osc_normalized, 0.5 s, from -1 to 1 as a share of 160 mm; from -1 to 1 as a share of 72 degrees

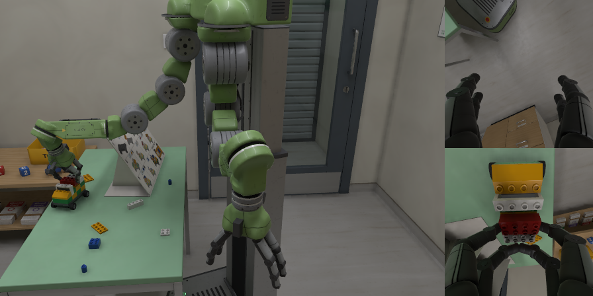R 524 -337 822, -21 -34 -92, 84 -54 1, 56, tips 18 -34 146, 18 39 146, -18 5 139, -18 -5 139. L 180 555 978, 0 0 -100, -65 76 0, 126, tips 18 74 147, 18 -74 147, -18 -74 147, -18 74 147. Base. Camera 451 1103 1507, -34 -85 -40, -93 37 0

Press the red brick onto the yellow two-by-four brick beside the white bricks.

[-0.004, 0.001, 0.022, 0.000, 0.000, 0.000, 0.34, 0.000, 0.000, 0.000, 0.000, 0.000, 0.000, 0.000, 0.000, 0.000, 0.000, 0.000, 0.000, -0.003, -0.001, 0.001, 0.000, 0.000, 0.000, -1.00, 0.000, 0.000, 0.000, 0.000, 0.000, 0.000, 0.000, 0.000, 0.000, 0.000, 0.000, 0.000, 0.000, 0.000, 0.000]
